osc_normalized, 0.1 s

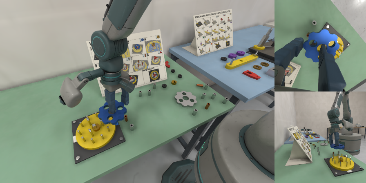R 476 252 119, -2 16 -99, -8 98 16, 50. Camera 175 368 499, 57 -45 -69, -65 -76 -4

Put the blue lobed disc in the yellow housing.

[0.051, 0.117, -0.013, -0.002, 0.002, 0.007, -0.03]
